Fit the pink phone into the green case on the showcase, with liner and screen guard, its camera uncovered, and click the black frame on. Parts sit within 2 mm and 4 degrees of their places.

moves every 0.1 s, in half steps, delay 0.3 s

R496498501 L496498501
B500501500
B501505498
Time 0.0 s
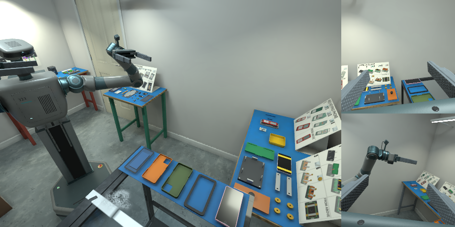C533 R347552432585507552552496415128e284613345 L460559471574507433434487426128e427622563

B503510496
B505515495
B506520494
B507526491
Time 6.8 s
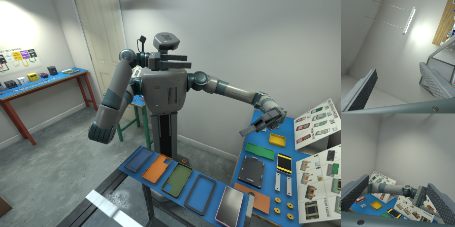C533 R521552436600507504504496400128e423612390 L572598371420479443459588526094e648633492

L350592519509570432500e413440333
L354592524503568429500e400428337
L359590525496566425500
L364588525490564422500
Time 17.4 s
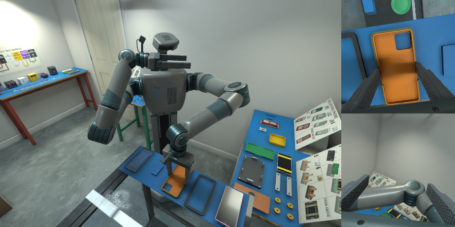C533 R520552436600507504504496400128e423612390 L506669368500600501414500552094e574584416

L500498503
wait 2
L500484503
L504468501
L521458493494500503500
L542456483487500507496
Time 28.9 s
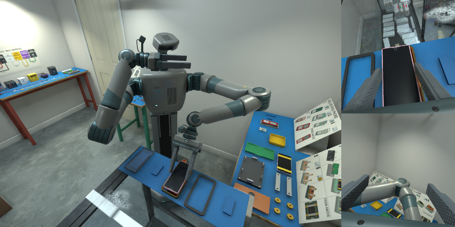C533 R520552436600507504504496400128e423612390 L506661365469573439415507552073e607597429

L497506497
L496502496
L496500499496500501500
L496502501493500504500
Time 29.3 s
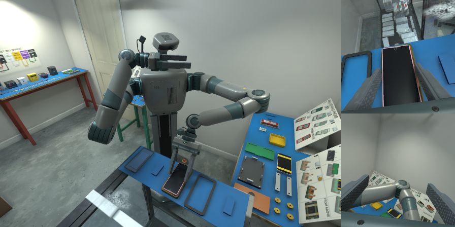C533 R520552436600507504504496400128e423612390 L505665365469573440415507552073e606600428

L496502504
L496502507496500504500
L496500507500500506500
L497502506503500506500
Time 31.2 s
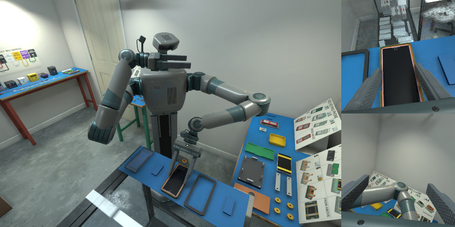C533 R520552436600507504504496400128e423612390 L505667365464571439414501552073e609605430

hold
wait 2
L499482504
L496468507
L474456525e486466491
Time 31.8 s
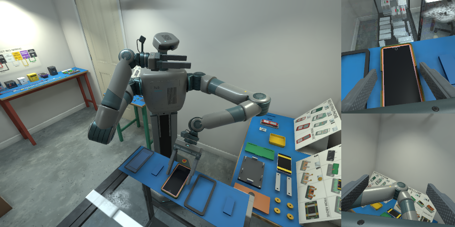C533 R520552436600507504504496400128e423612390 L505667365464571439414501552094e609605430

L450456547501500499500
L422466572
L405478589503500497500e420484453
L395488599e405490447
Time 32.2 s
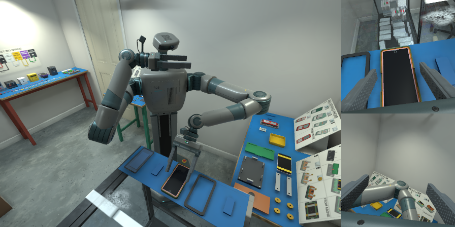C533 R520552436600507504504496400128e423612390 L503662367464571439414500552094e609603430

L392490602504500499500e393492446
L391492603e383492447
L392492602e376490452
L398494599501500499500
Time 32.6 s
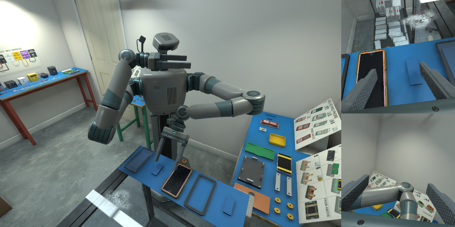C533 R520552436600507504504496400128e423612390 L486659383465572441414501552094e593598421

L405492592501500499500
L422492575
L442494558501500499500
L467496535
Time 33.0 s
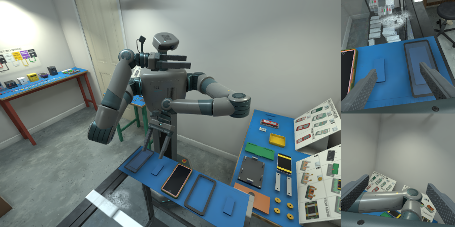C533 R520552436600507504504496400128e423612390 L469658398465573441414500551094e572597413

hold
L496498507
hold
hold
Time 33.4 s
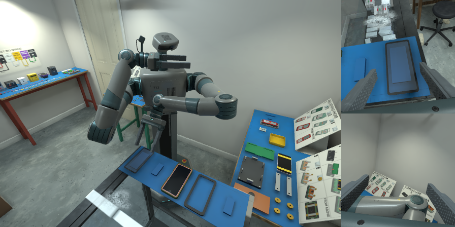C533 R520552436600507504504496400128e423612390 L461657406466574442414501551094e561597411

hold
L494510492e503502500
L487522479
L480534469
L477540463
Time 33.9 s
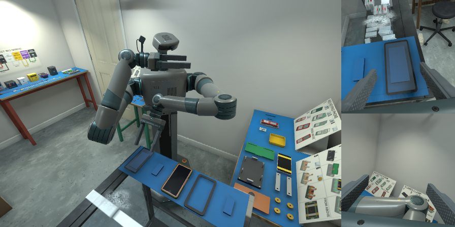C533 R520552436600507504504496400128e423612390 L461657406466574442414501551094e561597411

L477540466
L482534470501500501500
L487526479
L493518487
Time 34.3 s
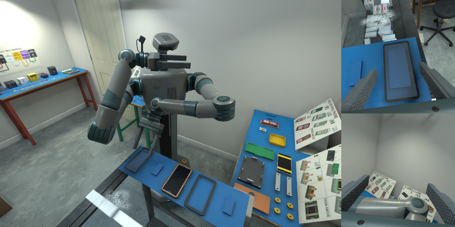C533 R520552436600507504504496400128e423612390 L458662401466574442414501551094e559599411

hold
L499502499
hold
hold
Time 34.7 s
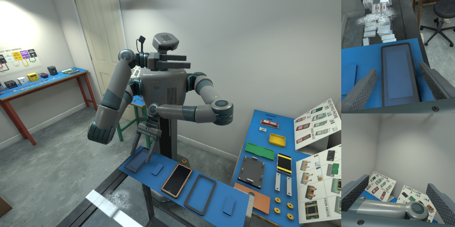C533 R520552436600507504504496400128e423612390 L456668396466574443414500551094e558604410

hold
L501498501500500500481
hold
hold
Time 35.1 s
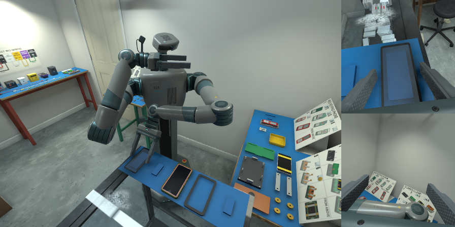C533 R520552436600507504504496400128e423612390 L455668396466574443414500551094e558605410

hold
L503496503
L501484504
L506468503
L528460494e533468507
L561460485e568464514
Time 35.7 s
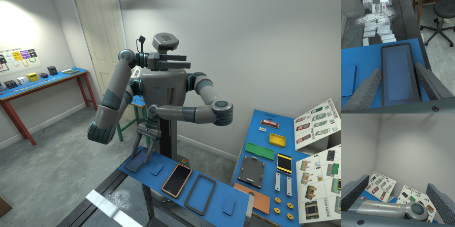C533 R520552436600507504504496400128e423612390 L455668396466574443414500551078e558604410

L595470476e607472523
L619478469e634486533
L627488466e643494541
L622492469e634494547
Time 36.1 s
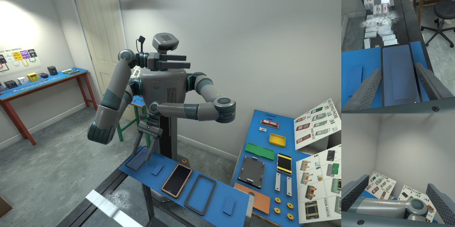C533 R519552436600507504504496400128e423612390 L459663395466574443414500551078e562600411

L600494476
L576494480
L547496490
hold
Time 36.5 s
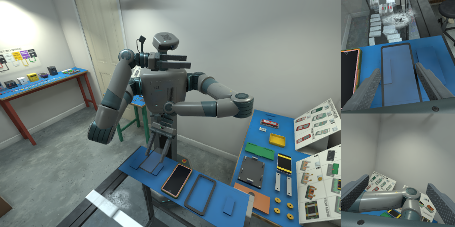C533 R520552436600507504504496400128e423612390 L480660389465574443414500552078e589598419

hold
hold
hold
hold
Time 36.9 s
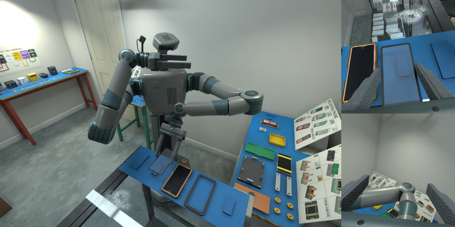C533 R520552436600507504504496400128e423612390 L488660387465574443414500552078e595598422

L511498486
L524500470501500501500
L543502449e544502524
L555504436504500501500
L560506429506500503500
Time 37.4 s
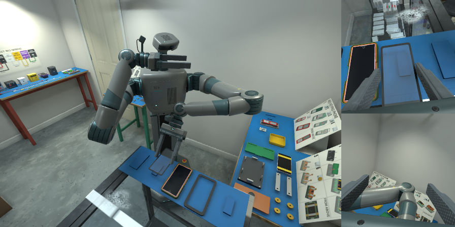C533 R520552436600507504504496400128e423612390 L489660386466574443414500551078e595598422

L558506431
L551508441503500503500e538504524
L541510451e524508516
L530512465e516508510
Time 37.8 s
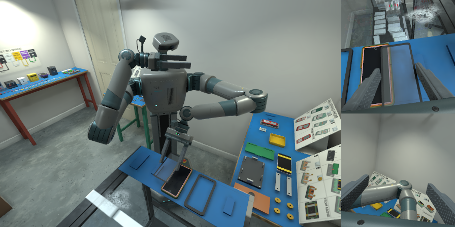C533 R520552436600507504504496400128e423612390 L496661377465575444414498552078e603598426

L518514479
L510516490
L504516496
L500512500
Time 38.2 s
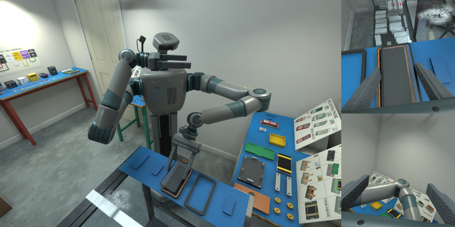C533 R520552436600507504504496400128e423612390 L504663368464576446414496552078e608599429

L499510501
L497504500
L496502499
L496500499497500503500
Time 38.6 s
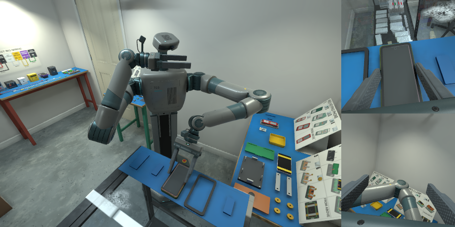C533 R520552436600507504504496400128e423612390 L505665366464576445414496552078e609601430

L499502499
L503502500496500501500
L504500499
L503500500497500497500
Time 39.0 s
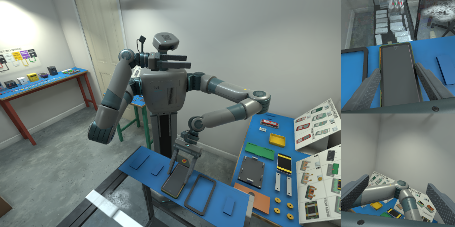C533 R520552436600507504504496400128e423612390 L504666366464575445414496552078e608602429

L503500500496500496500
L501502501497500494500
L501500501497500494500
L500500503
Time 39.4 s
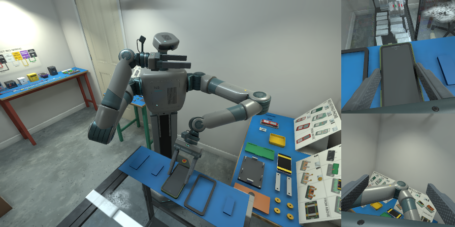C533 R520552436600507504504496400128e423612390 L505667365463574444414497552078e609603430

hold
L499498504
hold
hold
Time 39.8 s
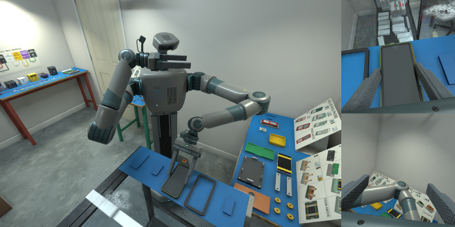C533 R520552436600507504504496400128e423612390 L505667365465574443414500552078e608603429

hold
hold
hold
L500498503500500500516
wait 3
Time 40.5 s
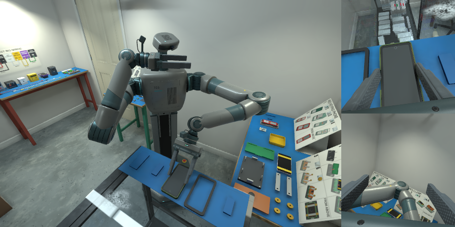C533 R520552436600507504504496400128e423612390 L505667365466574443414500552078e608603429

hold
L499498501
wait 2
L499484501500500500509
L504470501
L525458497497500500500e520470517
L554458489e542466534
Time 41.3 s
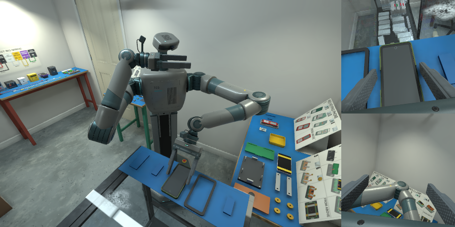C533 R520552436600507504504496400128e423612390 L505667365466574443414500552094e608603429

L586466482
L609476476499500501500
L619484475497500503500
L612490476e568500565
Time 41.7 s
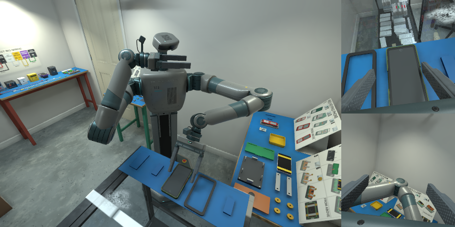C533 R520552436600507504504496400128e423612390 L510661364466574442414501552103e611599431

L591492480e552500552
L567492485e534496537
L538494493e517496520
hold
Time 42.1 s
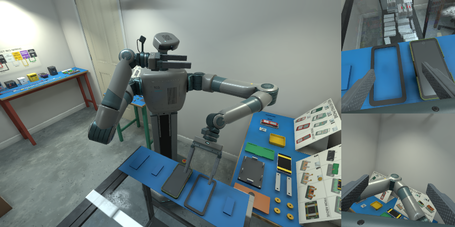C533 R521552436600507504504496400128e423612390 L530659359464573441414500552103e625597444

hold
hold
L499498501
hold
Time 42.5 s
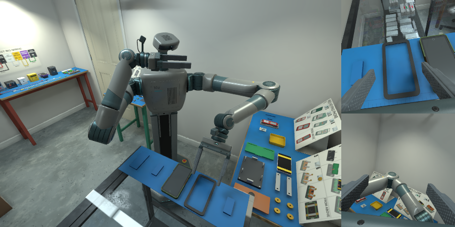C533 R520552436600507504504496400128e423612390 L535658358465573441414500552103e627597447

L494504494
L487516484
L480530472
L475538463
L476538462
L476536467
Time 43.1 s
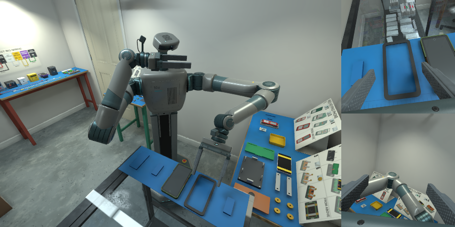C533 R520552436600507504504496400128e423612390 L535659357465573441414500552103e627597446

L482528476497500500500
L486522483
L492514491
L496506496
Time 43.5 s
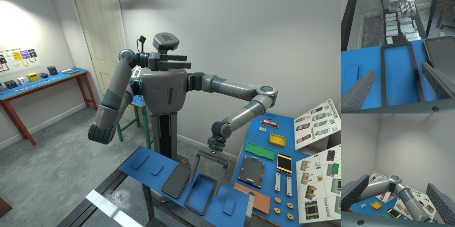C533 R520552436600507504504496400128e423612390 L531665351465573441414500552103e622601441

hold
hold
hold
L499498501500500500476
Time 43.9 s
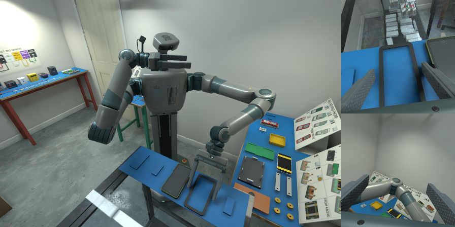C533 R520552436600507504504496400128e423612390 L530669348464572441414500552103e620604439

hold
hold
hold
L499490504
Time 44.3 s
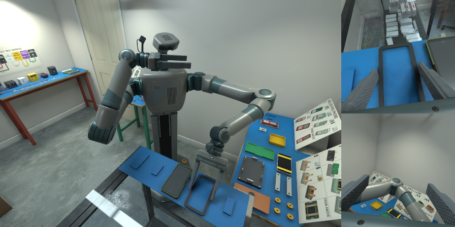C533 R520552436600507504504496400128e423612390 L530669348464572441414500552088e620604439

L499474504e494478497
L500456517
L503444537
L506446557
L507460566
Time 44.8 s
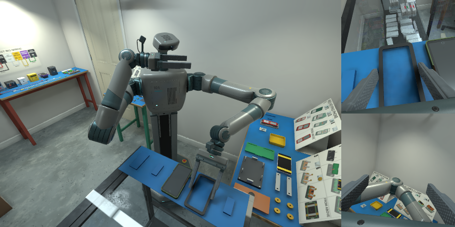C533 R520552436600507504504496400128e423612390 L529666349464572441414500552088e620602439

L507478558
L503490537
hold
hold
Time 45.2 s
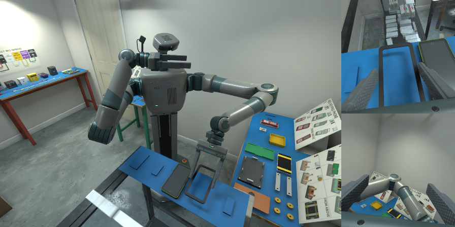C533 R520552436600507504504496400128e423612390 L531659358465572440414501552088e625598444

hold
hold
L480498506501500501500
L460500508e473498473
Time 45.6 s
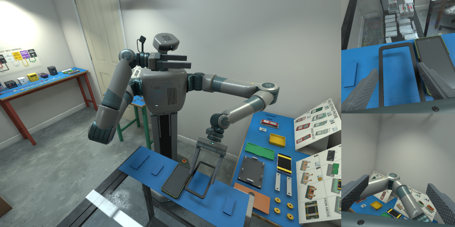C533 R520552436600507504504496400128e423612390 L531659360464572441414500552088e626598445

L432502511504500501500e462498459
L412504514506500503500e448500448
L404506517506500503500e442502445
L407506517506500503500
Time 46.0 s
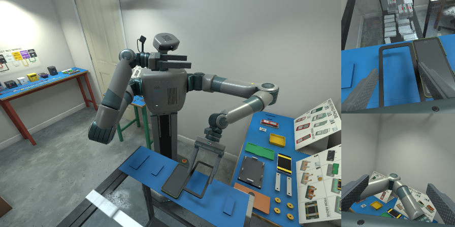C533 R521552436600507504504496400128e423612390 L526659361464572441414499552088e623598442

L419508515
L434510513503500503500
L453512510
L469512506
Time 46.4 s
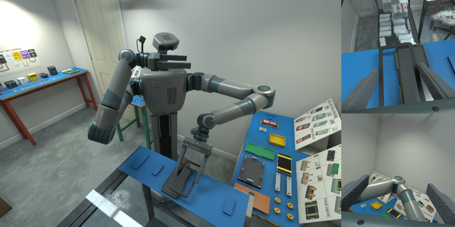C533 R520552436600507504504496400128e423612390 L513660362463574443414497552088e616598436

L484514504
L493516504
L499514504
L500510506
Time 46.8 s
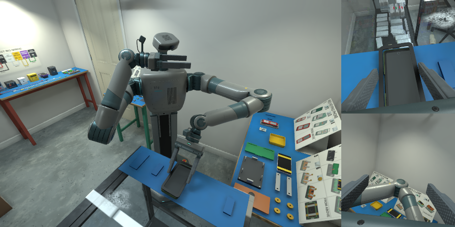C533 R520552436600507504504496400128e423612390 L505662364462574444414495551088e610600431

L500506506
L501502507
L501502507499500501500
L499502507494500503500
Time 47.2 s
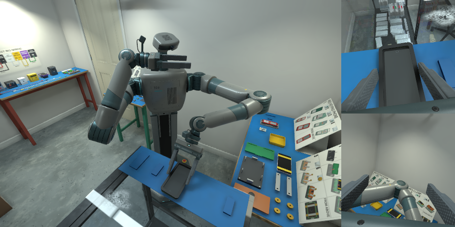C533 R520552436600507504504496400128e423612390 L505665364462574444414495552088e609602430

L496502507e500508500
L493502507
L494500506497500497500
L493500504497500494500
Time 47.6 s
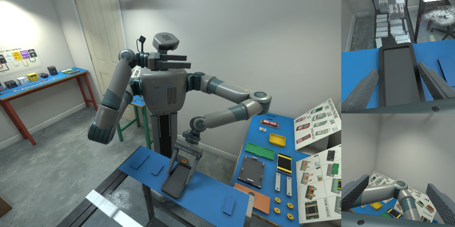C533 R520552436600507504504496400128e423612390 L505665364461572443414495552088e610604431

L494500503496500493500
L496500501497500494500
L499500501
L500500500
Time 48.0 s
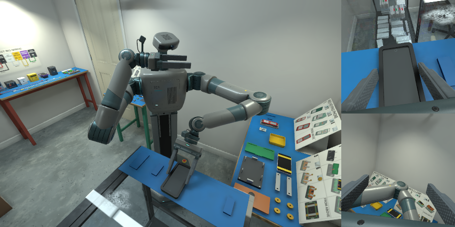C533 R520552436600507504504496400128e423612390 L504666365463572442414498552088e609604430

L500500500499500499500
hold
hold
hold
L500506500
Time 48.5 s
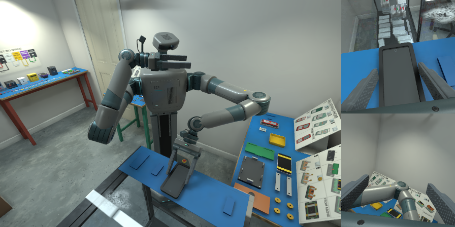C533 R520552436600507504504496400128e423612390 L504666365464572441414500552088e608603429

L500516500
L500524500
L500530500
L500536500
L500540500
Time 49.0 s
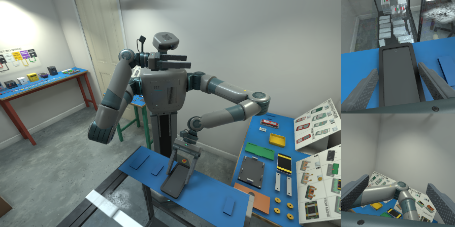C533 R520552436600507504504496400128e423612390 L504666365464572440414501552088e608604429

hold
L500538500
L500528500
L500516500e492490494
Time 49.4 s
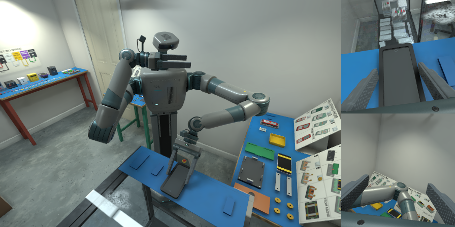C533 R520552437600507504504496400128e423613390 L504666365464570439414501552088e609606430

L500506500
L500496500
L500490500
L500486500
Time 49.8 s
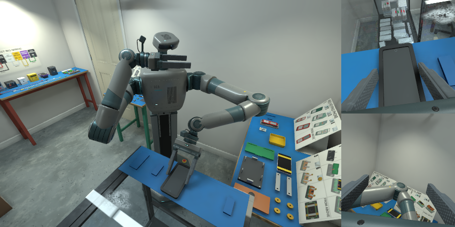C533 R520552436600507504504496400128e423613390 L504666365464570439414501552088e609606430

hold
hold
hold
hold
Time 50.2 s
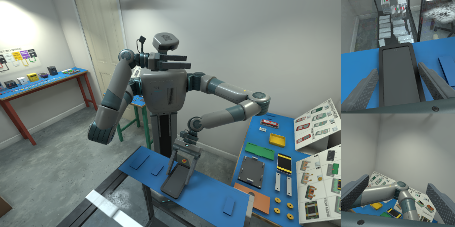C533 R520552435600507504504496400128e423612390 L504666364465572441414500552088e608603429

hold
hold
L500500503
L500504503
L500506503
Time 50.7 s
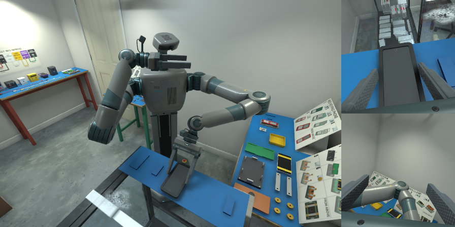C533 R520552436600507504504496400128e423612390 L504665364465572441414500552088e608603429

L500506503500500500515
hold
hold
hold
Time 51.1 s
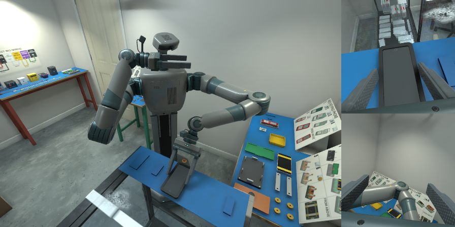C533 R520552436600507504504496400128e423612390 L504666365465572441414500552088e608603429

L500498503
L501486507
L507472516
L517452531e521466518
L527438550e535456530
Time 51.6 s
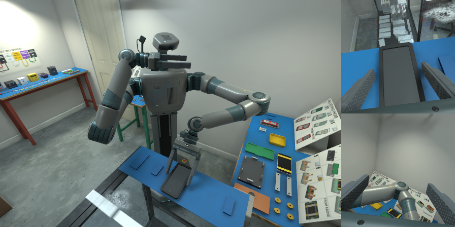C533 R520552436600507504504496400128e423612390 L504666365465572441414500552103e608604429

L538424569e545448543
L546418581e554442554
L549420586e558444561
L548424582e554446562
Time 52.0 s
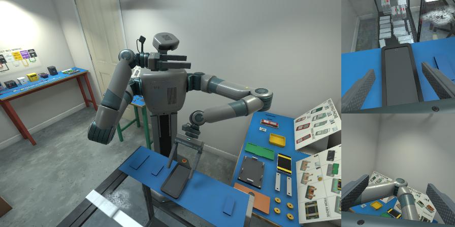C533 R520552436600507504504496400128e423612390 L507659370464572440414500552103e611599432

L539438571
L531452554
L517472534
hold
